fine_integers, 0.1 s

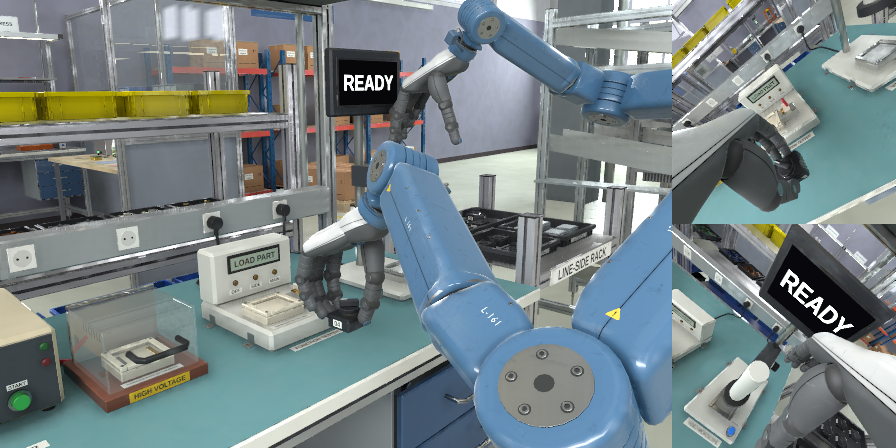R 784 -92 1251, 0 0 -100, 100 0 0, 136, tips 21 -15 175, 30 148 177, 6 149 178, -18 150 173, -40 147 146. L 663 335 989, 2 0 -100, -100 6 -2, 45, tips 22 -33 176, 30 -99 178, 6 -100 178, -17 -93 173, -39 -96 155. Camera 86 1027 1340, 64 -74 -22, -76 -65 -2
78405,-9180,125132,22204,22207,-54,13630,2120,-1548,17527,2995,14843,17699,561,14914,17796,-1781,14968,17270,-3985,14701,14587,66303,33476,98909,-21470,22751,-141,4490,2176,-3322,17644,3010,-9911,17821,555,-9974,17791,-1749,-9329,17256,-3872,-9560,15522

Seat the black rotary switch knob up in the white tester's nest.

78447,-9160,125096,22210,22221,-30,13630,2119,-1548,17527,2995,14843,17699,560,14914,17796,-1782,14967,17270,-3986,14701,14587,71530,33977,101537,-21384,22855,-138,2944,2268,-4865,17334,2985,-8913,17624,560,-9384,17604,-1752,-9327,17260,-3862,-9552,15521
